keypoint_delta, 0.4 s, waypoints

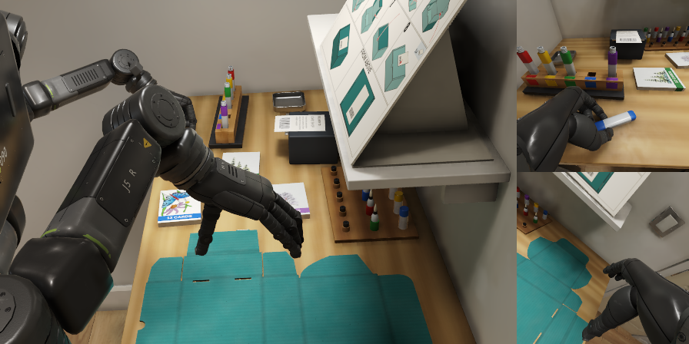R -41 545 681, 0 100 0, 100 0 9, 96, tips 15 -12 123, 21 106 124, 4 106 125, -13 107 122, -28 104 102. L -220 792 1411, 19 84 -51, -94 0 -35, 6, tips 16 -31 124, 15 -61 125, 7 -44 69, -9 -40 61, -21 -40 55. Base. Camera 807, -3 54 84, 100 5 0

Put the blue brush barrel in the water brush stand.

R500500500 L502484497509506512497503505t499496499i501505499m500500497r499499498l500499498 B500500500
